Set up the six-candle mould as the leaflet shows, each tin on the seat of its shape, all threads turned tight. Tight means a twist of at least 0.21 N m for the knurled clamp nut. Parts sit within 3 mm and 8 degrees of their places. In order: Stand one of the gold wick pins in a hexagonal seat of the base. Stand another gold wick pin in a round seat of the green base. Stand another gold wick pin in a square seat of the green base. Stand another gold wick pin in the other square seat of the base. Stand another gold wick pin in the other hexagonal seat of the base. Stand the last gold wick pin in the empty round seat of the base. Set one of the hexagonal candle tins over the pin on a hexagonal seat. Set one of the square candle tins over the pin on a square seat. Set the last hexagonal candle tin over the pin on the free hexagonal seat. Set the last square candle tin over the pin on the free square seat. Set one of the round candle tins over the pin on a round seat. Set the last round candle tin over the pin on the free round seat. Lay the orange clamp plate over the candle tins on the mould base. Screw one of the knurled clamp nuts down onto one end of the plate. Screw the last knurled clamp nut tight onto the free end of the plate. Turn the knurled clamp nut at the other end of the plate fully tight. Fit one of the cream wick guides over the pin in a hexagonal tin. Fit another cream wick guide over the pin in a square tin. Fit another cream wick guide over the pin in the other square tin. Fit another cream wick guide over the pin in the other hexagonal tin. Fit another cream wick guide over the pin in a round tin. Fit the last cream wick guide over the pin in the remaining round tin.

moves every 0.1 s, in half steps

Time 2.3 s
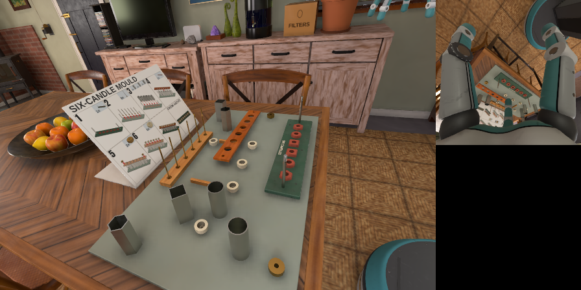C534 R635520444500600500444500417158t500410647i585472647m553573647r447573647l415472647e666414358

R501502498
R481506497500506500500t500504500i496501500m498497500r502497500l504501500
R453512495500516500500t500507500i493502500m496494500r504494500l507502500
R425516491500524500500t500510500i491503500m494492500r506492500l509503500
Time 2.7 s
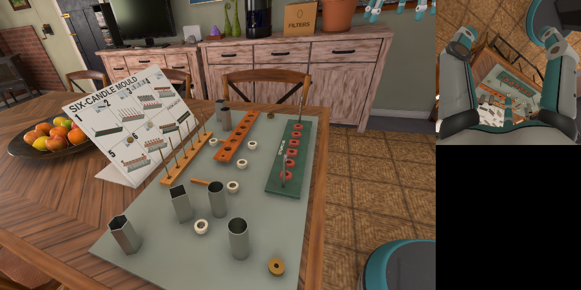C534 R630521443500600500440500420156t500414647i581473647m551569647r449569647l419473647e665414359

R408522488500528500500t500510500i491503500m494492500r506492500l509503500
R399524488502530501500t500509500i490503500m494492500r506492500l510503500
R399524488501532503500t500506500i490504500m494491500r506491500l510504500
R400522486499532502500t500505500i490504500m494491500r506491500l510504500
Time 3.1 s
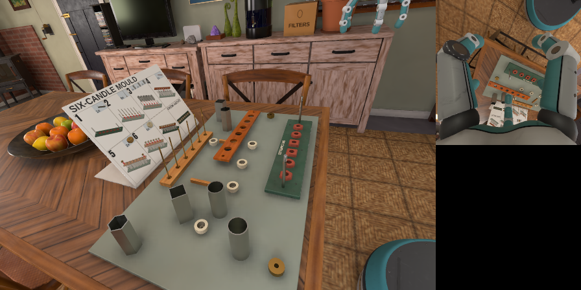C534 R606526441500600500421500438128t500427647i568478647m542558647r458558647l432478647e657417364

R400522486499530502500t500505500i490504500m494491500r506491500l510504500
R399522488500530500500t500506500i490503500m493491500r506491500l510503500
R401522489502532501500t500507500i489503500m493491500r507491500l511503500
R402524487501532503500t500508500i489503500m493491500r507491500l511503500
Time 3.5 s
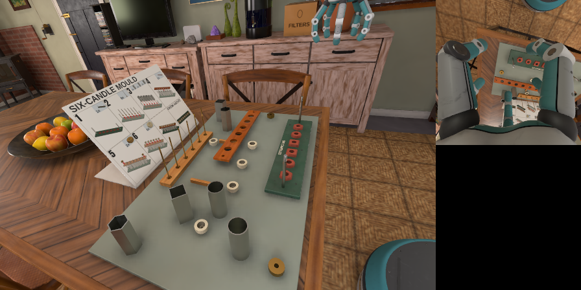C534 R583531438501600500409501459105t500434647i556482647m534547647r466547647l444482647e645423369

R402524487501532503500t500509500i489503500m493491500r507491500l511503500
R401522489499532502500t500509500i489504500m493491500r507491500l511504500
R399522488499530502500t500509500i489504500m493491500r507491500l511504500
R399522488501530503500t500509500i489504500m493490500r507490500l511504500
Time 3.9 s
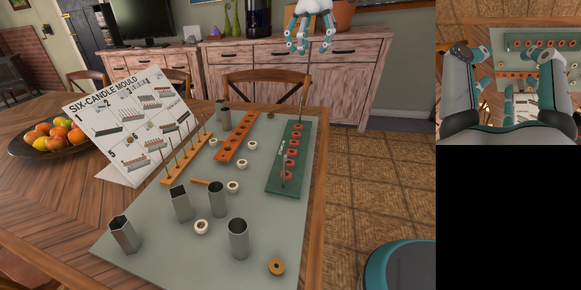C534 R561536435501600500402501481080t500445647i543486647m526536647r474536647l457486647e632432373

R402522487502532501500t500510500i489504500m493490500r507490500l511504500
R402522487502532501500t500510500i489504500m493490500r507490500l511504500
R401524489499530502500t500511499i488504499m493490499r507490499l512504499
R412522490499528502500t500511499i488503499m493490499r507490499l512503499
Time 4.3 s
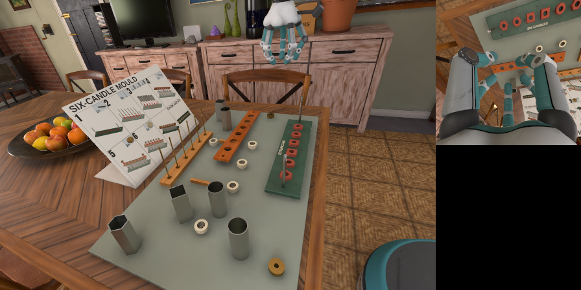C534 R539540433501600500400501505053t500458647i530491647m518525647r482525647l470491647e619445376

R427518492501524503500t500511500i488503500m493490500r507490500l512503500
R454510493501514503500t500511500i489503500m493491500r507491500l511503500
R483504498501506503500t500511500i495502500m497496500r503496500l505502500
Rt500511500i495502500m497496500r503496500l505502500
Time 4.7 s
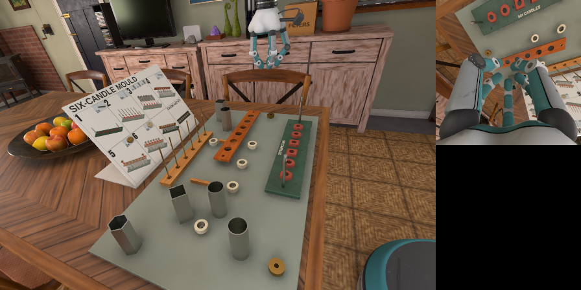C534 R530542432500600500401500514029t500472647i519494647m512516647r488516647l481494647e612453377

Rt500511500i497501500l503501500
Rt500502499i494502498m497495498r504495498l506502498
Rt500511494i482506490m489485490r511485490l518506490
Rt500502500i499500500m500500499r500500499l500501500
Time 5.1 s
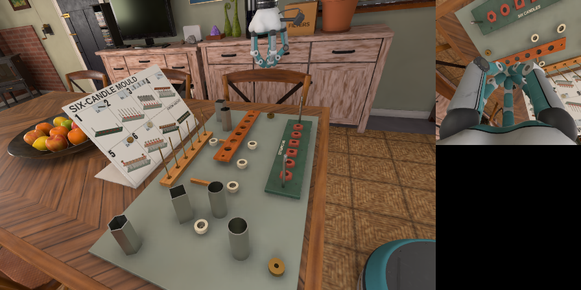C534 R530542432500600500401500514014t500480645i512496644m507510645r493510645l488496644e612453377

R506502501i504499502m503504502r497504502l496499502
Rt500499503
Rt500504497i494503496m495494496r505494496l507502496
Rt500513492i481506487m488483487r512483487l519506487
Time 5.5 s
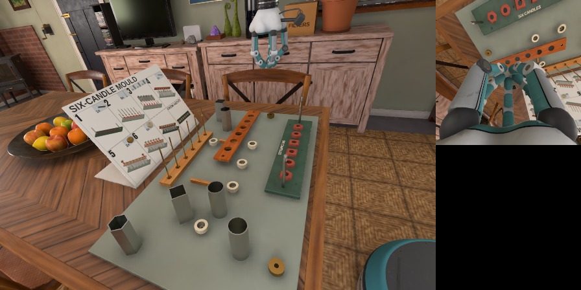C534 R531542432500600500401500514016t500483646i514496645m509512645r491512645l486496645e612453377

Rt500500501i503499501m501501501r499501501l497499501
B501501500
Rr496506504 B505504500
B512509500
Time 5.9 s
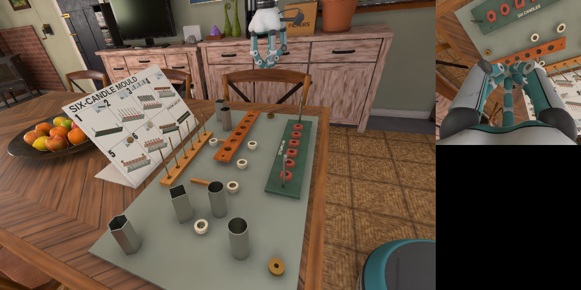C534 R530542432500600500401500514016t500483647i515495646m509512646r491512646l485495646e611453377

B521515500
B529521500
B536526500
B540529500
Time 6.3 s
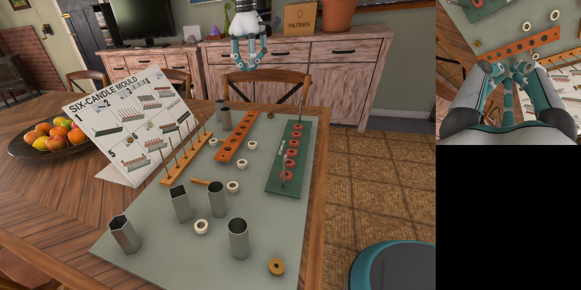C534 R512542431500600500401500514018t500483647i516495646m510513646r490514647l484495646e597453376

B543531500
B544532500
B544532500
B542531500
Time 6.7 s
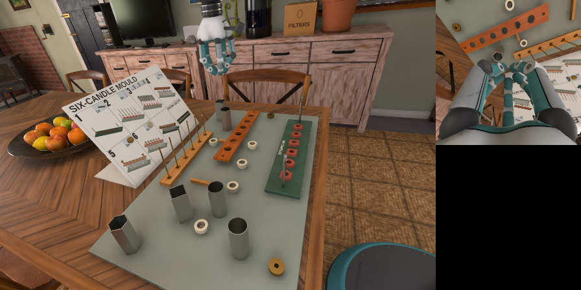C534 R489542430500600500401500514018t500483647i516495646m510513646r490514647l484495646e574453375

B538528500
B533524500
B526519500
B518513500
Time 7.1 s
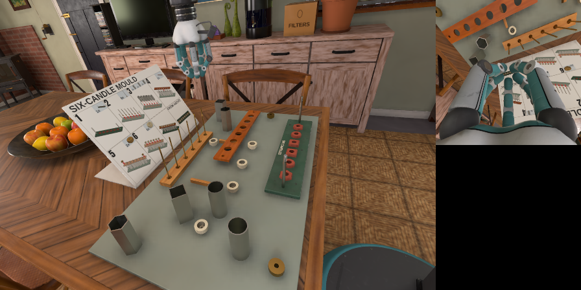C534 R473543430500600500401500514018t500483647i516495646m510513646r490514647l484495646e556453375

B509507500
hold
hold
hold
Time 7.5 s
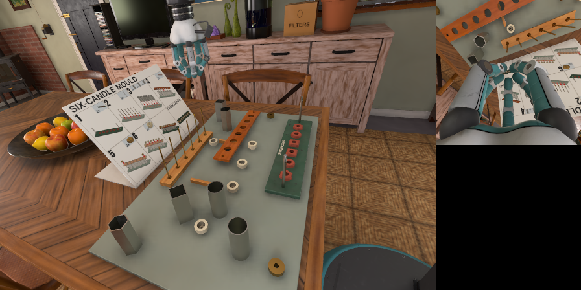C534 R471542430500600500401500514018t500483647i516495646m510513646r490514647l484495646e553452374

hold
hold
hold
hold
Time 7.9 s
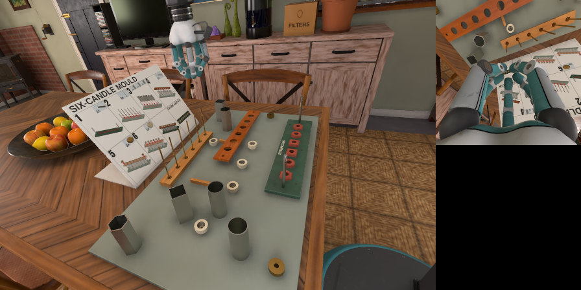C534 R471542430500600500401500514018t500483647i516495646m510513646r490514647l484495646e553453374

R503524499
R502552501
R500574500
R499578502
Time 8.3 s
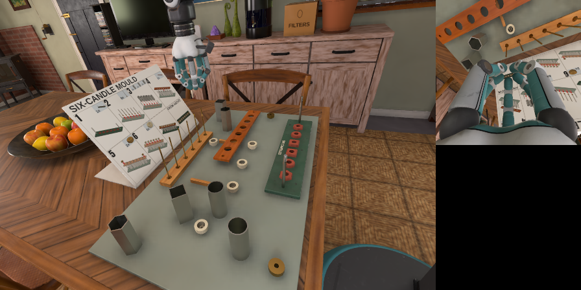C534 R470554430500600500401500514018t500483647i516495646m510513646r490514647l484495646e551457376

R502570501
R502554501
R503528499
R503510499
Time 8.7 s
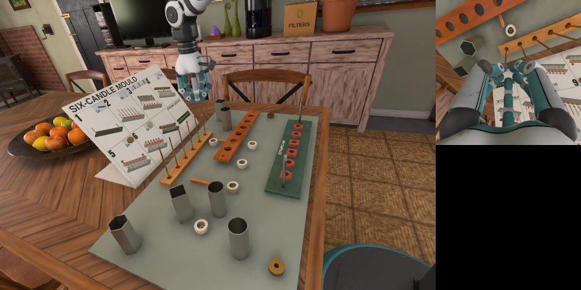C534 R470564430500600500401500514018t500483647i516495646m510513646r490514647l484495646e549462377

hold
hold
hold
R509528505
R511558508
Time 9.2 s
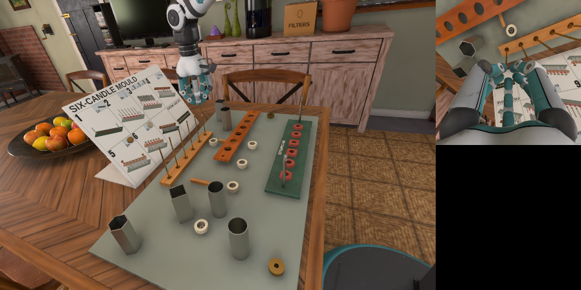C534 R470565430500600500401500514018t500483647i516495646m510513646r490514647l484495646e548463377

R511580506
R505584503t500502500i499500500m499499500r501498500l501500500
R504580500
R503566499t500504498i496501498m497496498r503496497l504502498
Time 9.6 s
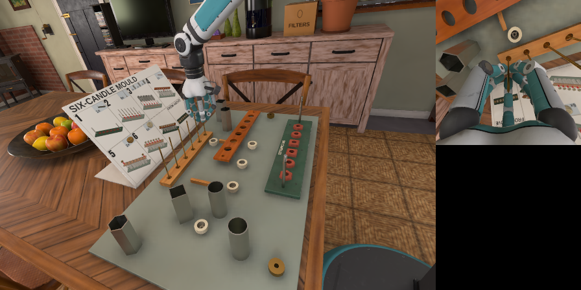C534 R472585431500600500401500514015t500484647i516495646m509512646r491512647l484495646e546473380

R503536499t500502500i499500500m500499500r501499500l501500500
R503512499t500501500r501499500
Rt500502499i498501499m498498499r502497499l502501499
Rt500501501i500500501m500500501r500500501l500500501
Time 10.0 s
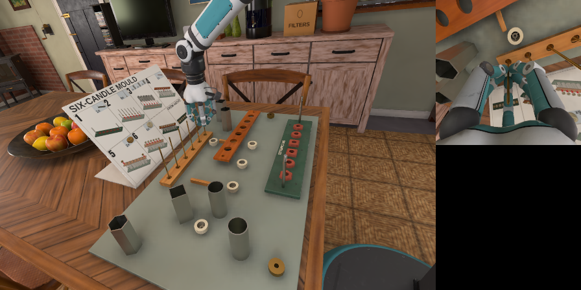C534 R472588431500600500401500514011t500486646i514495646m508511646r492511646l486495646e545476380

Rt500504501i497501501m498498501r502498501l503501501
Ri497501501m498498501r502497501l503501501
Rt500506500i495502500m497496500r503496500l505502500
Rt500507499i494502499m496495499r504494500l506502499
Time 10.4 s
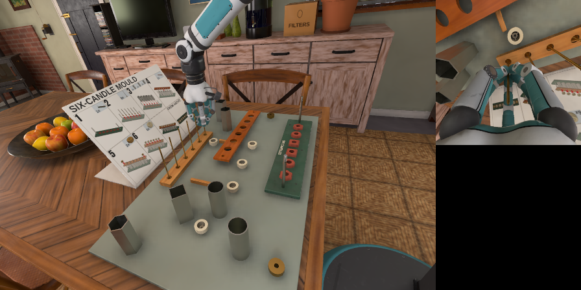C534 R472588431500600500401500514006t500490648i512496648m507509648r493509648l488496648e545476380

Ri494502499m495494501r505493501l506502499
Ri492502501m495493501l508502501
Ri491502500r505493498l509503500
Rt500508496i491502494m495492493r506490495l509502494
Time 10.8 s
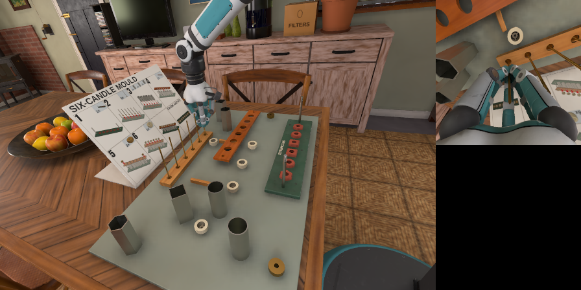C534 R472588431500600500401500514001t500491649i509497651m505507651r496507651l489497651e545475380

Rm495492492
Ri496502494
R503496499i496502496r505492495l504501496
R504470500r506491495l503501498
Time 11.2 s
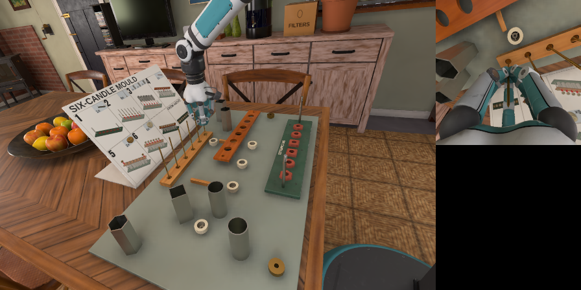C534 R472587431500600500401500514000t500492648i508497647m505506648r497507651l492498647e545475380

R509440500500502500500t500508496i496502498
R532426499500506500500
R561432497498510499500m496495497l506501497
R584458496498516499500
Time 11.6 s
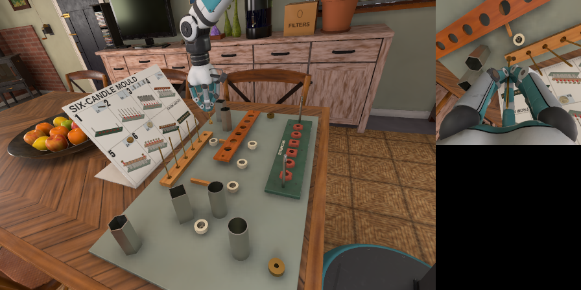C534 R478573430500600500402500518000t500493648i508498647m505507648r497507651l491498647e550461379

R598486497500518500500
R605502496500520500500
R605504496498520499500
R606504494498520499500
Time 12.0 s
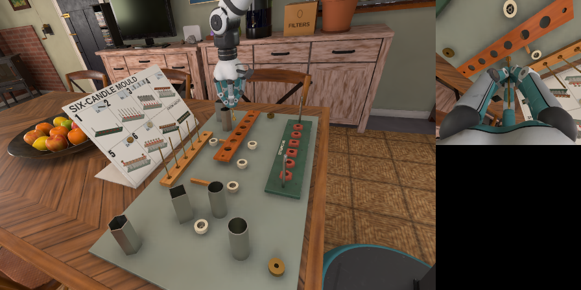C534 R500572430499600500405499533000t500493648i508498647m505507648r497507651l492499647e561446378

R604506493501518498500
R603506495501518498500
R603506495498520499500
R605506496498520499500
